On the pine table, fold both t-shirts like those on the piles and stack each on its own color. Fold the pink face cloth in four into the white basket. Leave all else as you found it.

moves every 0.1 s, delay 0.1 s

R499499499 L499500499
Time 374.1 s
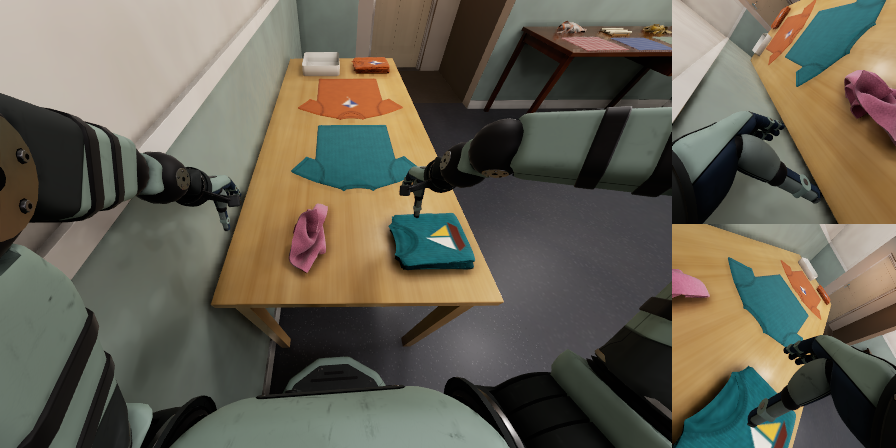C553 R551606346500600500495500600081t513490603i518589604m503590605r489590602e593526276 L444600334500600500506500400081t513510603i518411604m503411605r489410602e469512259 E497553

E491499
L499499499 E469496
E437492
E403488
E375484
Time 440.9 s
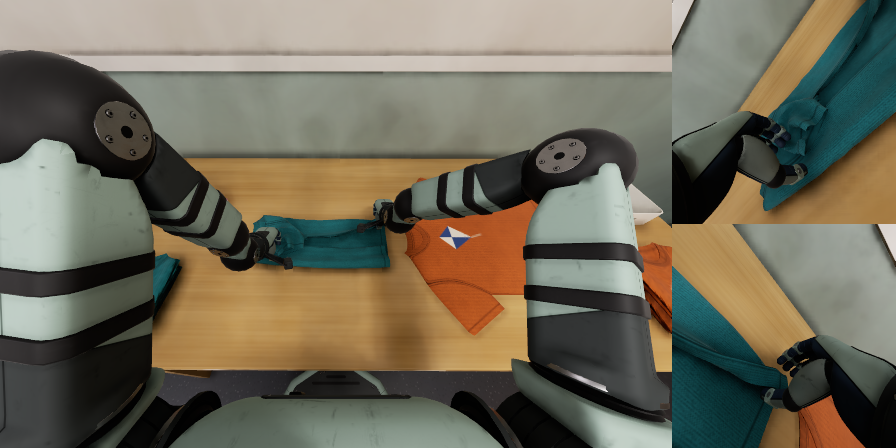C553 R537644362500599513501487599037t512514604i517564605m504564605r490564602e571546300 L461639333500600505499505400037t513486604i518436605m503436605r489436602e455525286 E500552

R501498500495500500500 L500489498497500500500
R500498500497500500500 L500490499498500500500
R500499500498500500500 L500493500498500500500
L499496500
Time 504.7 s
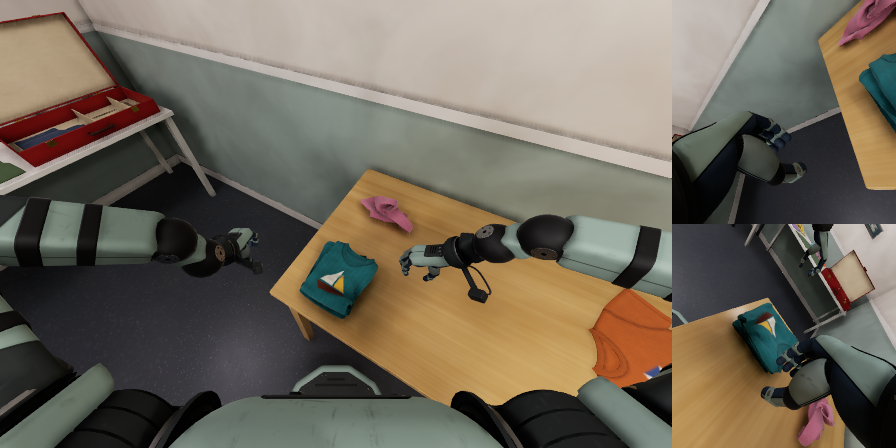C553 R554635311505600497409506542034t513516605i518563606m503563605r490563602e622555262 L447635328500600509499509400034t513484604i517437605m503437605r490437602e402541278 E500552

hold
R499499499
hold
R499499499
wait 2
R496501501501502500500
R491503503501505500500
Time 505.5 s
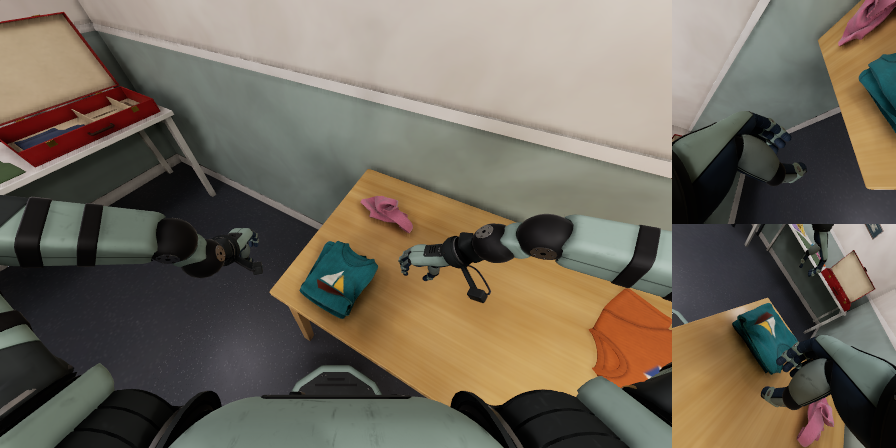C553 R554635311505600497410506542034t513516605i518563606m503563605r490563602e621554263 L447635328500600509499509400034t513484604i517437605m503437605r490437602e402541278 E500552

R484507506501509501500
R479510509501513501500
R476513512501515502500
R476514513501516502500
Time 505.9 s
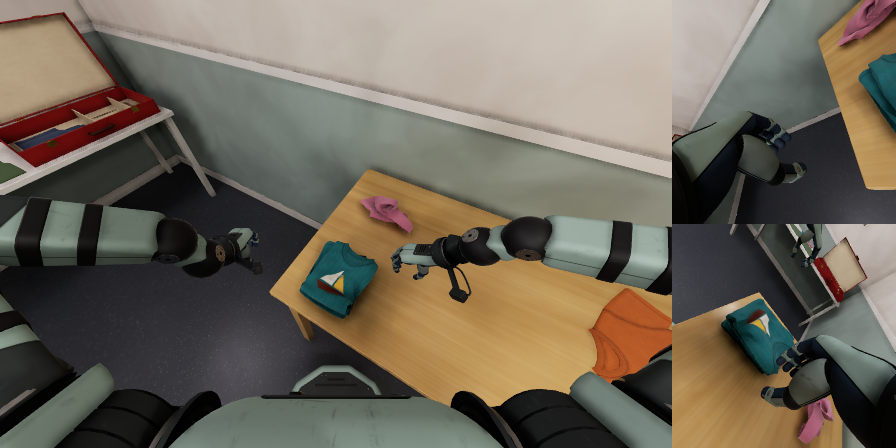C553 R546639315503600498418504557034t513516605i518563606m503563605r490563602e616553272 L447635328500600509499509400034t513484604i517437605m503437605r490437602e402541278 E500552

R478516513501516502500
R479517513501516501500
R481518514502517501500
R483519514502517502500
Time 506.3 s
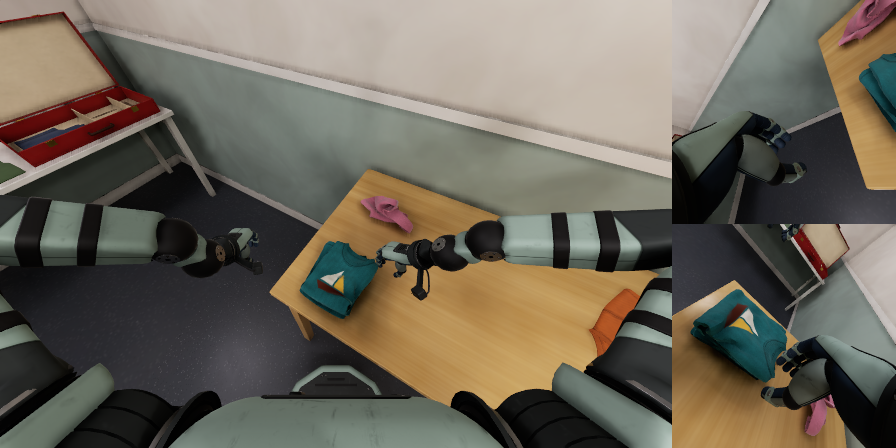C553 R538646321502600499432502573034t513516605i518563606m503563605r490563602e605554286 L447635328500600509499509400034t513484604i517437605m503437605r490437602e402541277 E500552

R484521514501515502500e476515527
R486522515501513501500e473516526 L500499499
R487523515501512500500e473517524
R488524515500512500500
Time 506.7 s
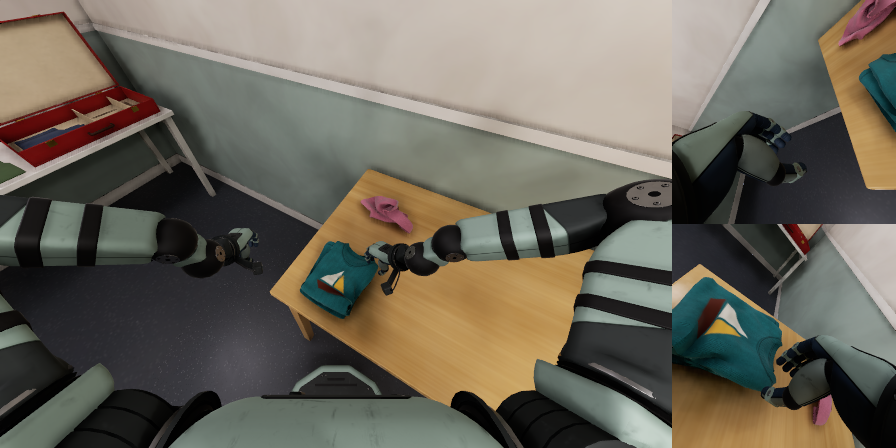C553 R531656328500600500451500587034t513516605i518563606m503563605r490563602e595559296 L447635328500600509499509400034t513484604i517437605m503437605r490437602e402541277 E500552

R490525514500511500500
R492524513500510500500
R495518509501508500500
R498512506501505500500
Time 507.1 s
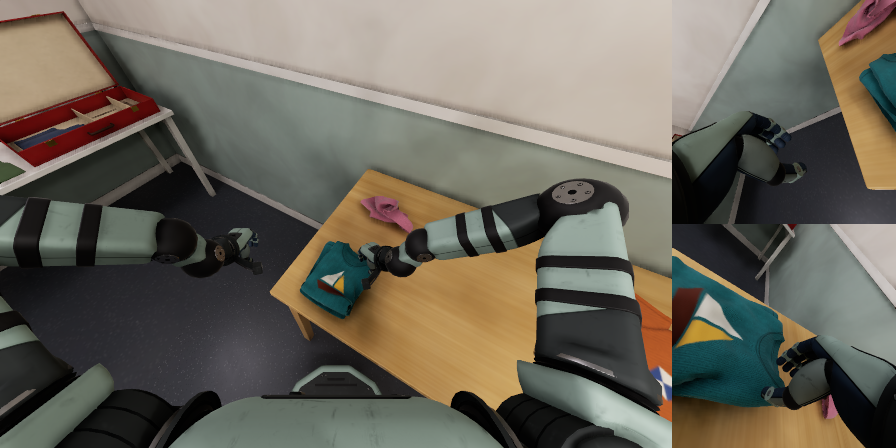C553 R527666334500600500464500593034t513516605i518563606m503563605r490563602e586567302 L447635328500600509499509400034t513484604i517437605m503437605r490437602e402541277 E500552

R499506502500503500500
R500502500500501500500
hold
hold
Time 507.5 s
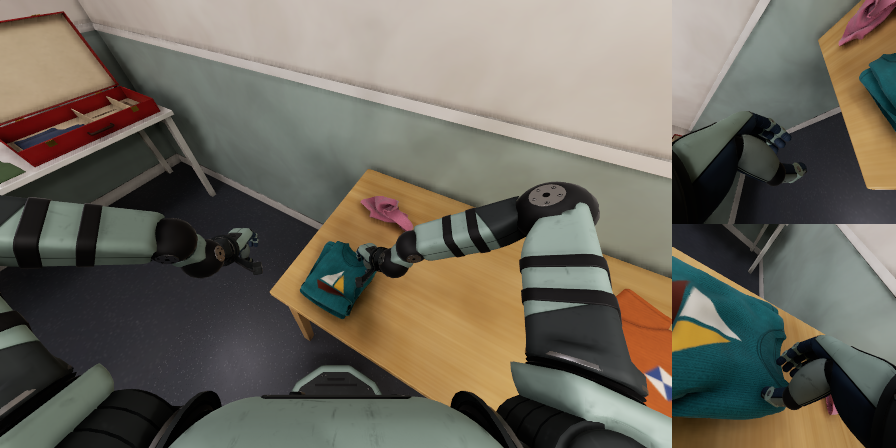C553 R527668334500600500466500594034t513516605i518563606m503563605r490563602e584568303 L447635328500600509499509400034t513484604i517437605m503437605r490437602e402541277 E500552

R501499499
hold
R501499499
R502499499
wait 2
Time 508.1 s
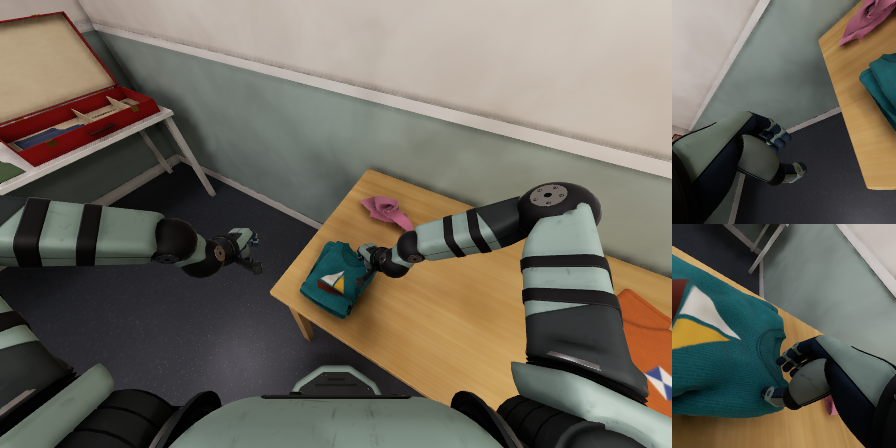C553 R527668334500600500466500594034t513516605i518563606m503563605r490563602e585568303 L447635328500600509499509400034t513484604i517437605m503437605r490437602e402541277 E500552

hold
R500501500
R500503500
R500505499
R501505499
R501506499
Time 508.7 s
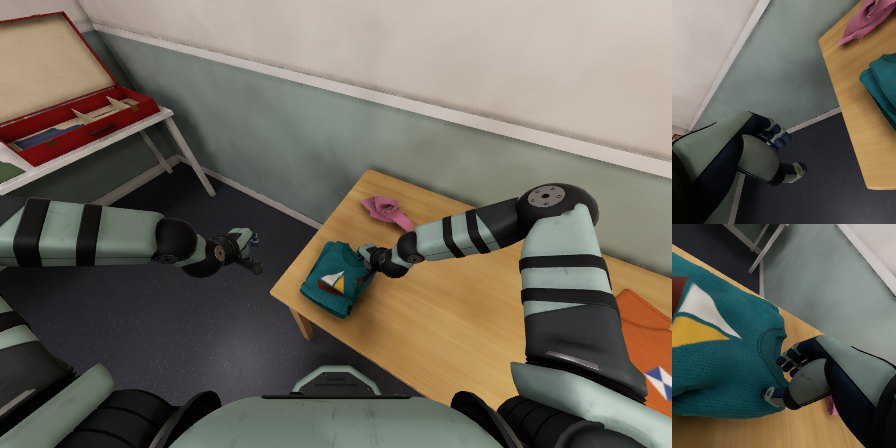C553 R527669335500600500466500594034t513516605i518563606m503563605r490563602e584569303 L447635328500600509499509400034t513484604i517437605m503437605r490437602e402541277 E500552

R500505499
R500505499
R500506499
R500506499
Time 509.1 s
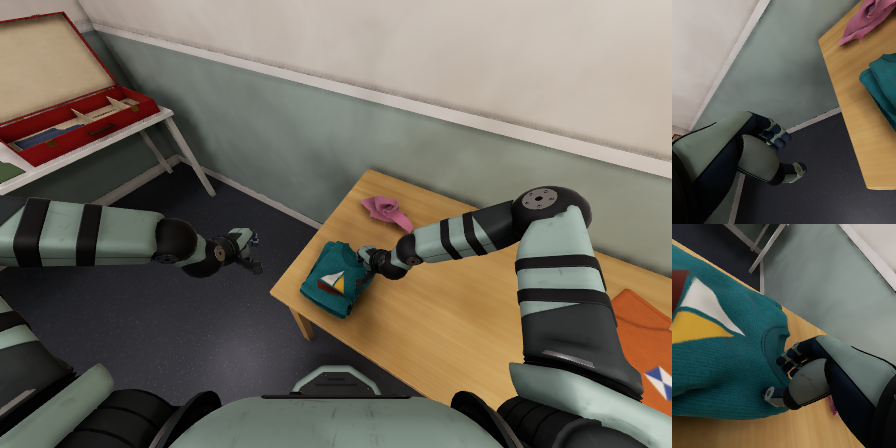C553 R527672335500600500466500594034t513516605i518563606m503563605r490563602e584571304 L447635328500600509499509400034t513484604i517437605m503437605r490437602e402541277 E500552

R500506499
R501505499
R501498499
hold
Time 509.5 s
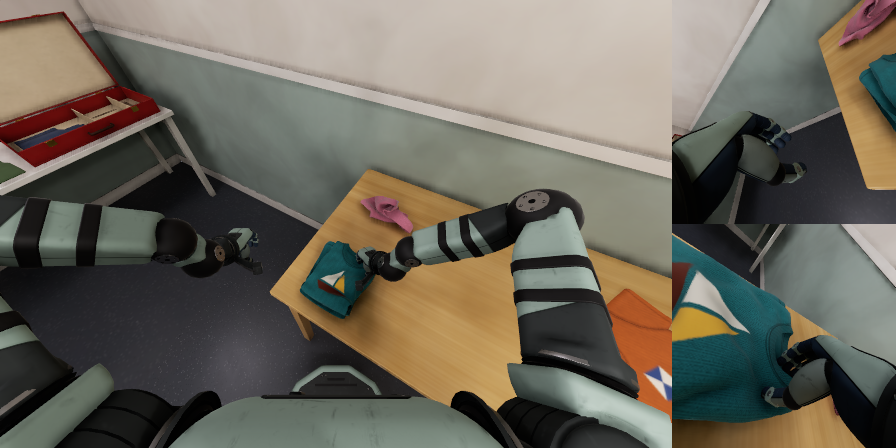C553 R527674335500600500466500594034t512516605i518563606m503563605r490563602e583572304 L447635328500600509499509400034t513484604i517437605m503437605r490437602e402541277 E500552

R500498499
hold
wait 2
R500500500
R500500501
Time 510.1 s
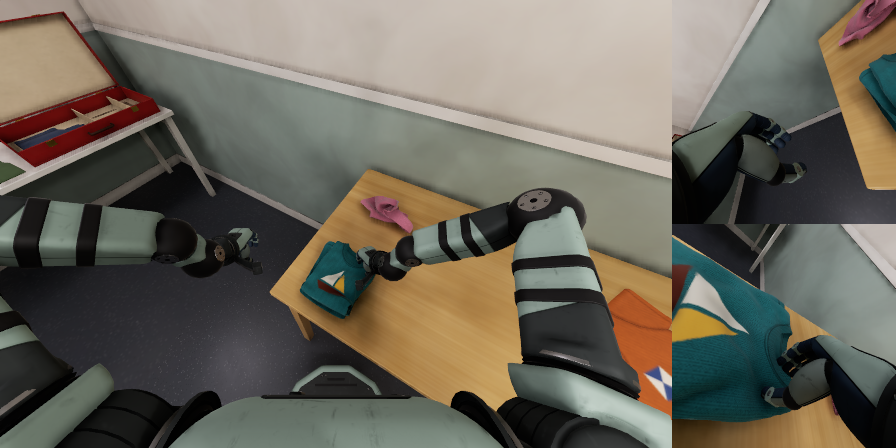C553 R527673335500600500466500594034t512516605i518563606m503563605r490563602e583572304 L447635328500600509499509400034t513484604i517437605m503437605r490437602e402541277 E500552

R499500503
R498499504500499501500
R498500506
R498500506500499500500
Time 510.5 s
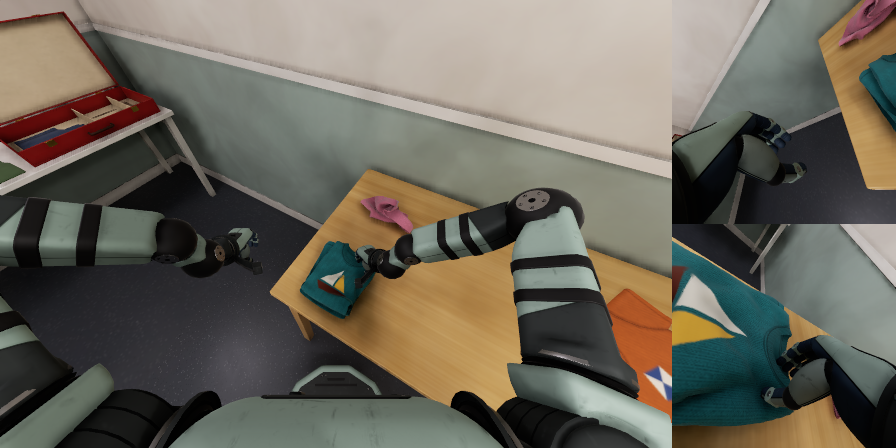C553 R526673337500600500465500594035t513515605i518563606m503563605r490563602e583572304 L447635328500600509499509400034t513484604i517437605m503437605r490437602e402541277 E500552

R498500506500498500500
R498500505
R499500504
R499500502
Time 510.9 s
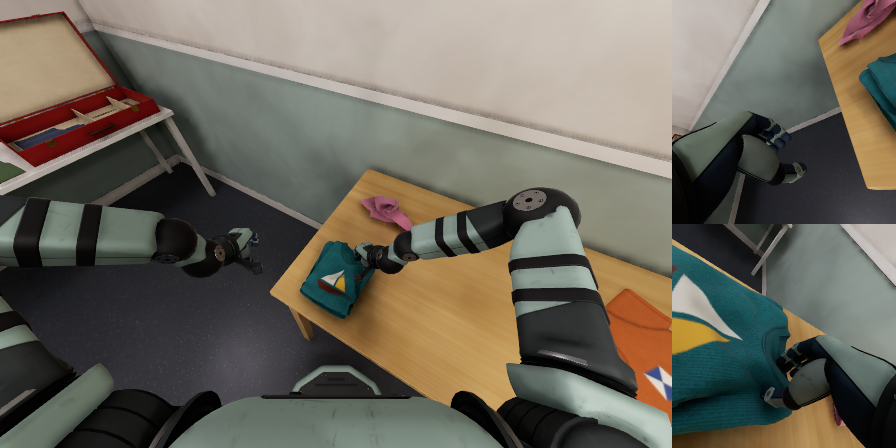C553 R526673339500600500463500593036t513515605i518563606m503563605r490563602e582572305 L447635328500600509499509400034t513484604i517437605m503437605r490437602e402541277 E500552

Rt500502500
Rt500502499
Rt500503499
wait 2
Rt500502500
R500499499
R500495499
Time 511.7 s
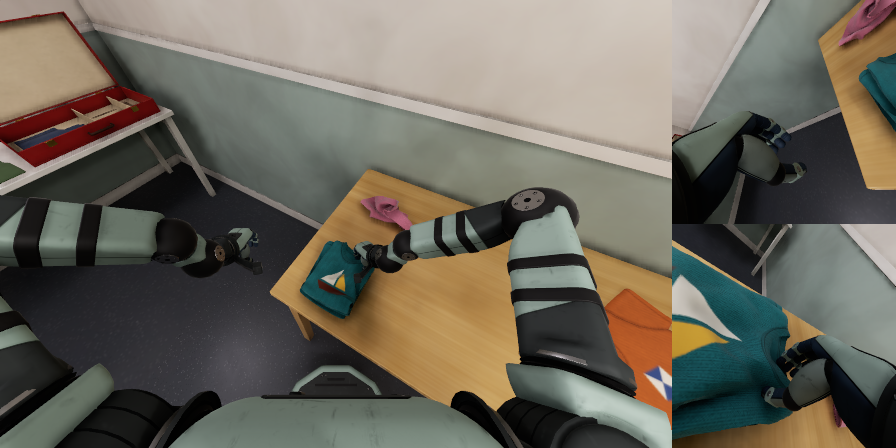C553 R525673339500600500463500593034t513516604i518563606m503563605r490563602e582572305 L447635328500600509499509400034t513484604i517437605m503437605r490437602e402541277 E500552

R500489499501500500500
R501481499
R503475498t500499501
R507472497500503500500
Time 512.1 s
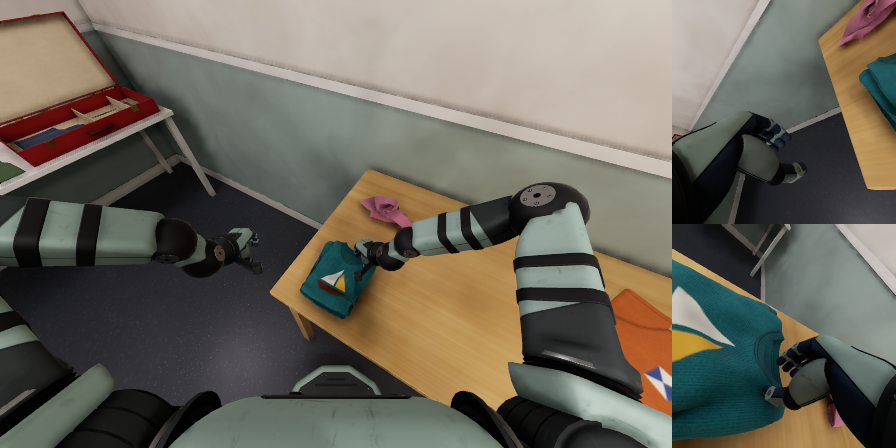C553 R526665339500600500464499593033t513517604i518563606m503563605r490563602e583567303 L447635328500600509499509400034t513484604i517437605m503437605r490437602e402541277 E500552

R512472495500506500500
R518474494500507500500t500499500e513483490
R524476493500507500500e518484487
R528478492500507500500e522485484
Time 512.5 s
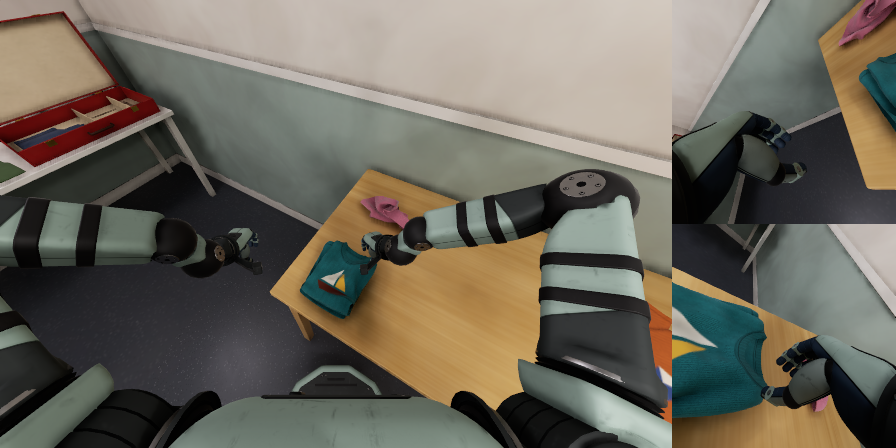C553 R533655338500600501472499596034t513516605i518563606m503563605r490563602e589558299 L447635328500600509499509400034t513484604i517437605m503437605r490437602e402541277 E500552

R530477493500508499500e523485482
R530478495500508499500e521486482
R528478497500508500500
R527478498500508500500
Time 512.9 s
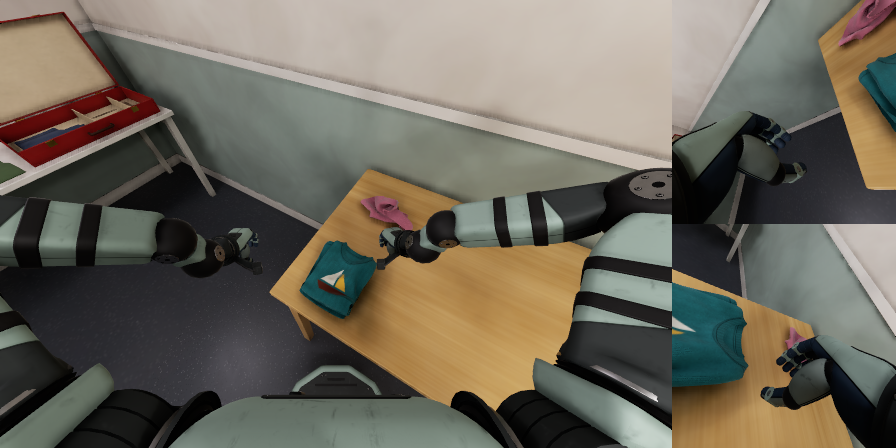C553 R546645336500600501485499599035t513516605i518563606m503563605r490563602e598553291 L447635328500600509499509400034t513484604i517437605m503437605r490437602e402541277 E500552

R525478498500509500500
R525479499500509500500
R523482499500508500500
R518486499500506499500
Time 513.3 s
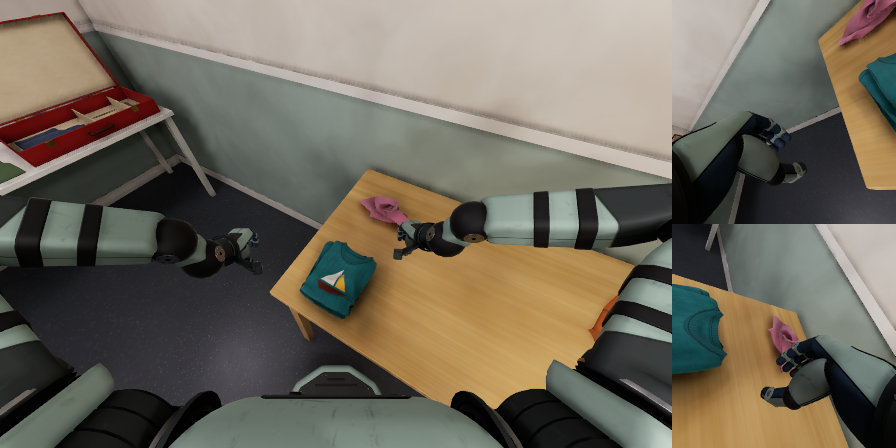C553 R555638336500600501495499600035t513516605i518563606m503563605r490563602e604548283 L447635328500600509499509400034t513484604i517437605m503437605r490437602e402541277 E500552

R511490499500504499500
R505495500500502500500
R502498499
hold
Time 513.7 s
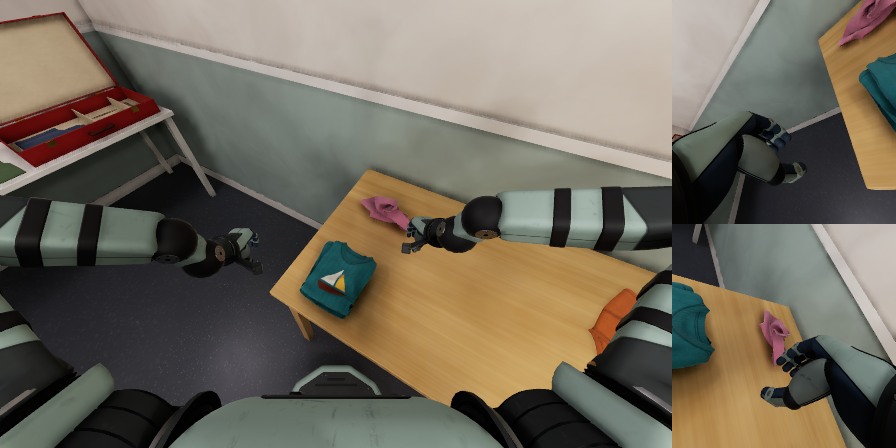C553 R558636336500600501499499600035t513516605i518563606m503563605r490563602e606546281 L447635328500600509499509400034t513484604i517437605m503437605r490437602e402541277 E500552

hold
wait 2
R499500499
hold
R499499499
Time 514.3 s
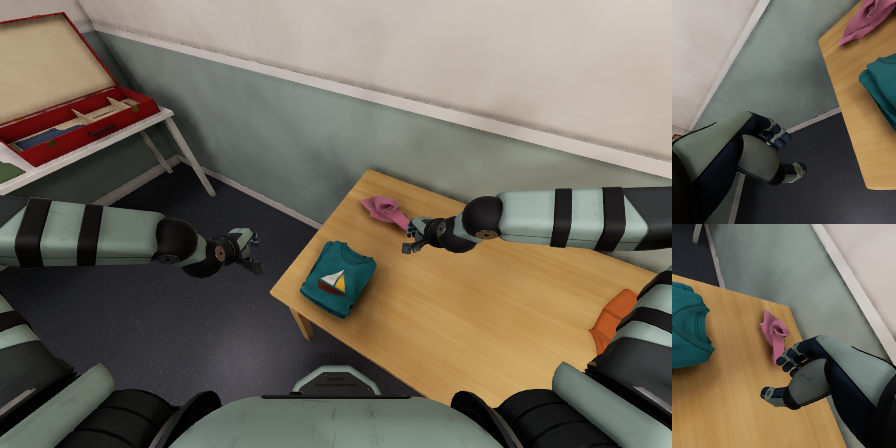C553 R558636336500600501499499600035t513516605i518563606m503563605r490563602e605546281 L447635328500600509499509400034t513484604i517437605m503437605r490437602e402541277 E500552

hold
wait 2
B499498497
B497491487
B493480473
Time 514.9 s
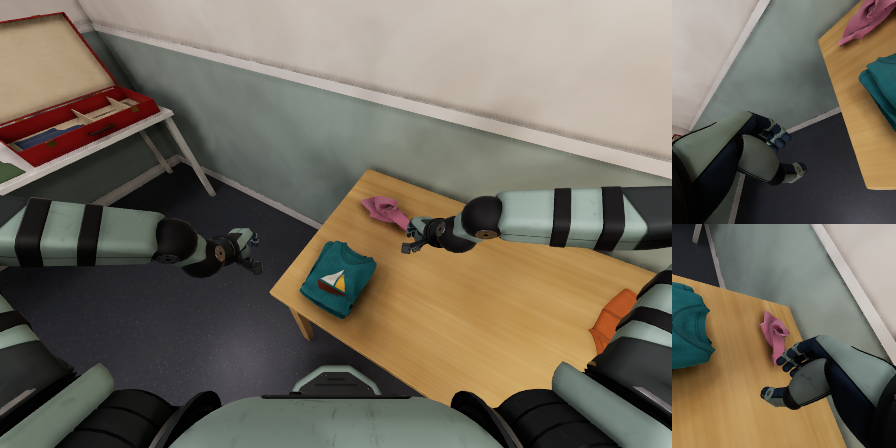C553 R558636335500600501499499600035t513516605i518563606m503563605r490563602e607546280 L447636328500600509499509400034t513484604i517437605m503437605r490437602e404541278 E500552

R504500498 B489470458
B486461446
B482454435
B480449428
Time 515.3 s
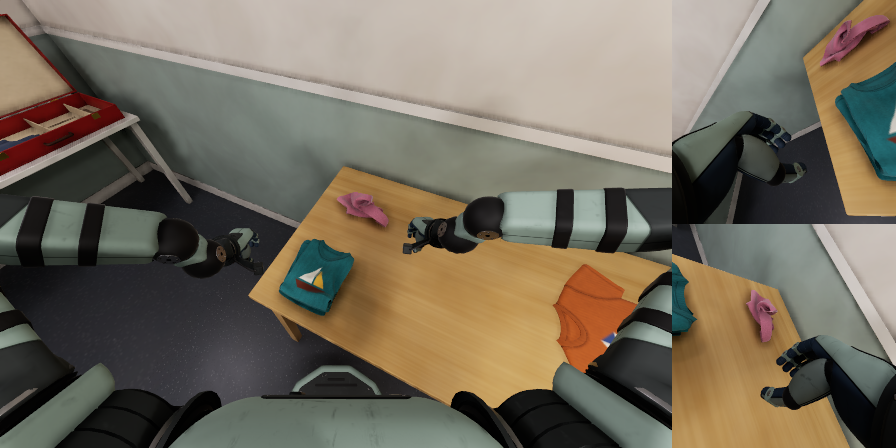C553 R559636335500600501499499600035t513516605i518563606m503563605r490563602e612546276 L448636327500600509499509400034t513484604i517437605m503437605r490437602e408541279 E500552

B479447425
B478446423
B478447424
B480451429
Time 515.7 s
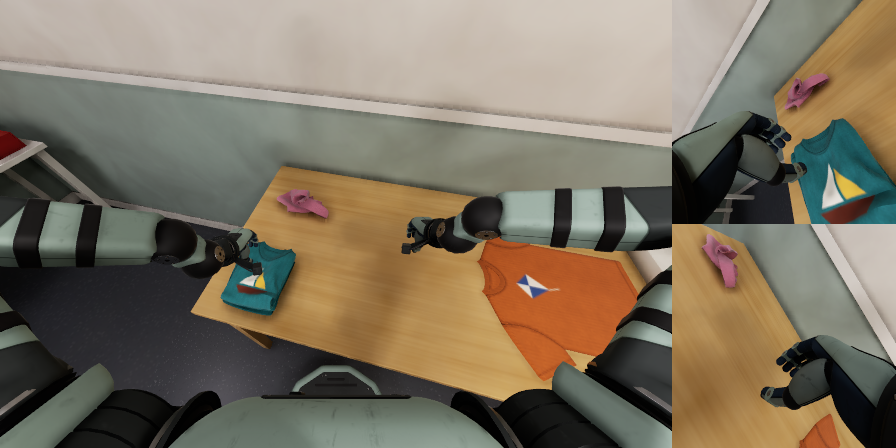C553 R558636335500600501499499600035t513516605i518563606m503563605r490563602e610546277 L447635327500600509499509400034t513484604i517437605m503437605r490437602e406541278 E500552

B483456438
B486463447
B490473461
B493482475
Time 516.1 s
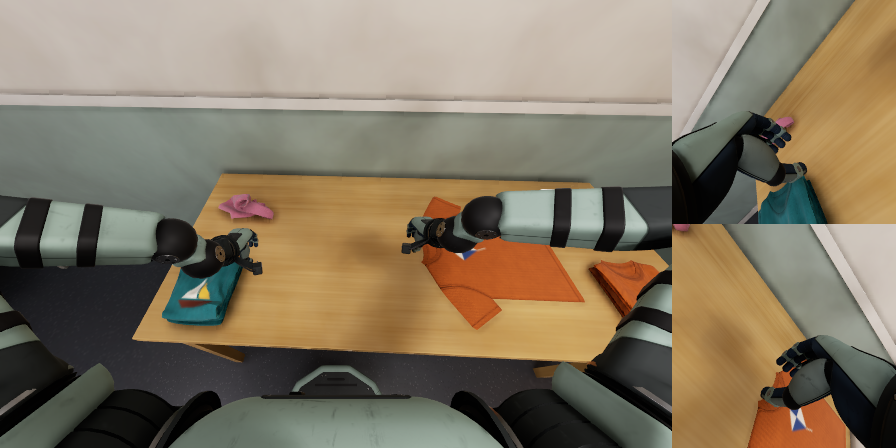C553 R556636336499600501499499600035t513516605i518563606m503563605r490563602e603546282 L446635328499600509499509400034t513484604i517437605m503437605r490437602e399541278 E500552

B497491489
B500495498
B501492500
B501483500
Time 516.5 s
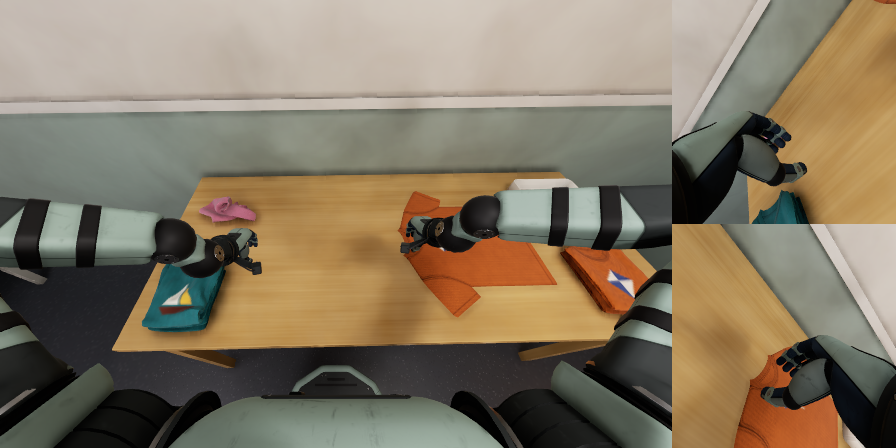C553 R557636336500600501499499600035t513516605i518563606m503563605r490563602e606546282 L447636328500600509499509400034t513484604i517437605m503437605r490437602e403541278 E500552

B501475500
B501467500
B501460499
B501455499
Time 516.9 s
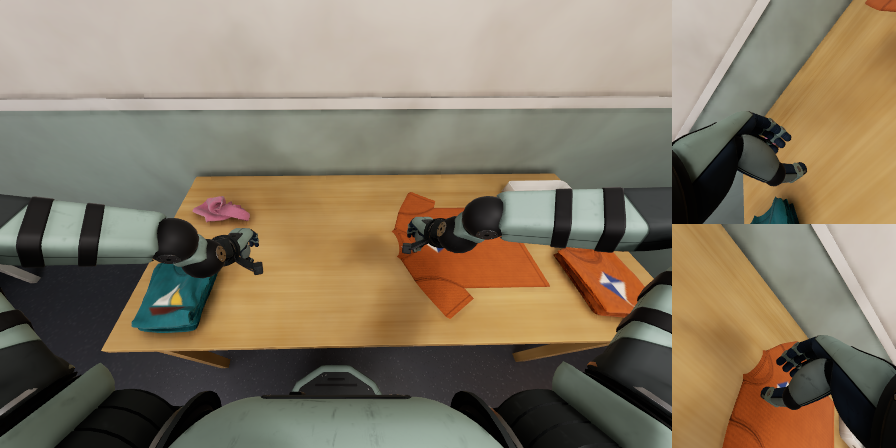C553 R558636336500600501499499600035t513516605i518563606m503563605r490563602e609547281 L448635328500600509499509400034t513484604i517437605m503437605r490437602e405541278 E500552

B501450499
B501445499
B501441499
B502436499
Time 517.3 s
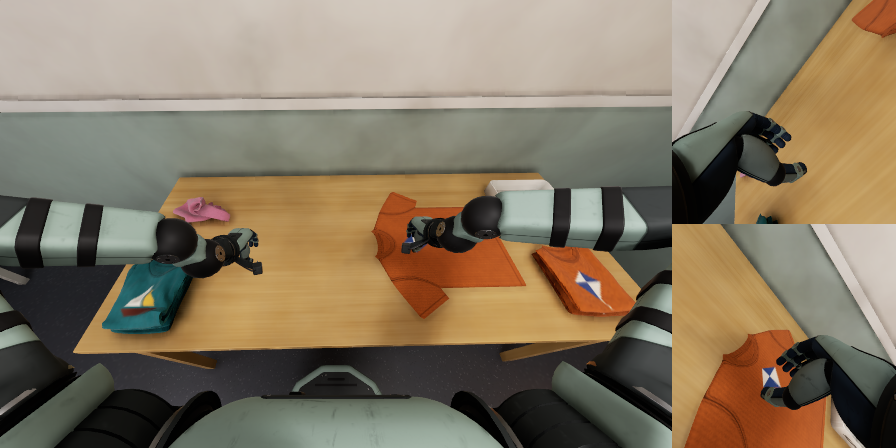C553 R558636336500600501499499600035t513516605i518563606m503563605r490563602e610546281 L447636328500600509499509400034t513484604i517437605m503437605r490437602e406541277 E500552

B502434499
B502433498
B501431498
B502431499
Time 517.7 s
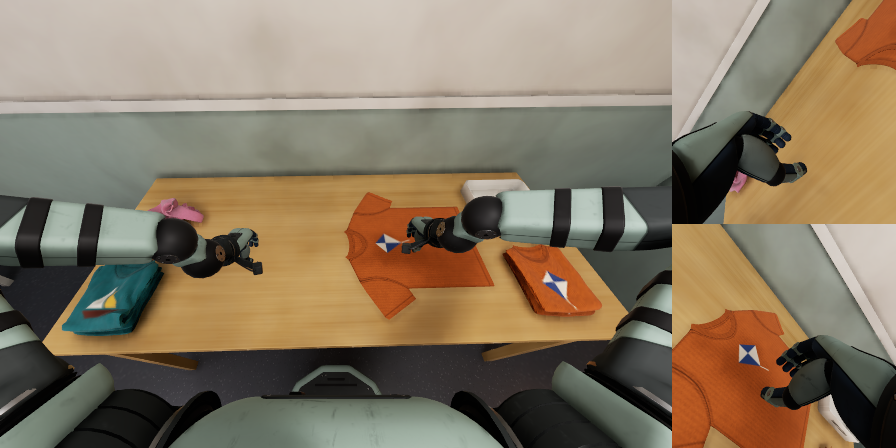C553 R558636336500600501499499600035t513516605i518563606m503563605r490563602e605546281 L447635328500600509499509400034t513484604i517437605m503437605r490437602e402541277 E500552

B502431499
B502432499
B501435499
B501439499
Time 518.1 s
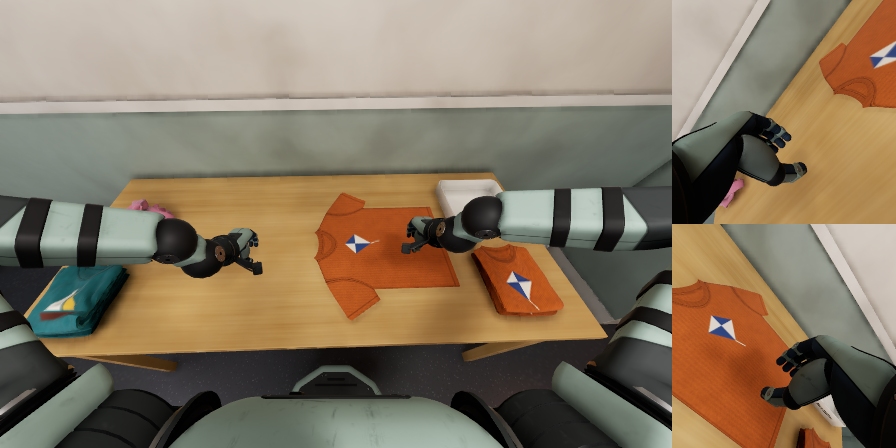C553 R557636336500600501499499600035t513516605i518563606m503563605r490563602e605546281 L447635328500600509499509400034t513484604i517437605m503437605r490437602e401541277 E500552

B501442498
B502445499
B502450499
B501456499
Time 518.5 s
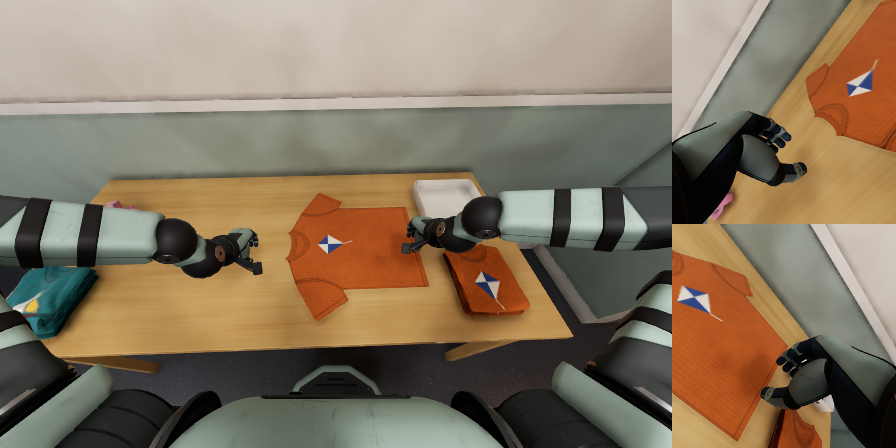C553 R558636336500600501499499600035t513516605i518563606m503563605r490563602e605546282 L447635328500600509499509400034t513484604i517437605m503437605r490437602e402541278 E500552

B501463499
B501469499
B501477500
B500484500
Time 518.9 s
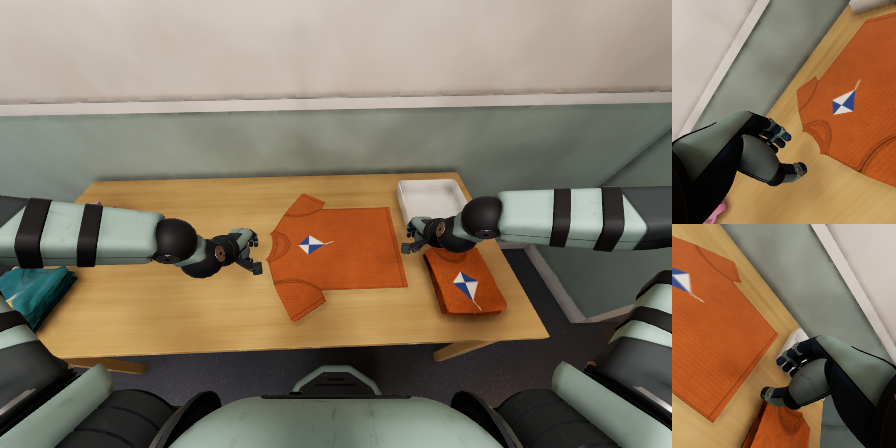C553 R557636336500600501499499600035t513516605i518563606m503563605r490563602e604546281 L446635328500600509499509400034t513484604i517437605m503437605r490437602e401541277 E500552

B500491500
hold
hold
hold
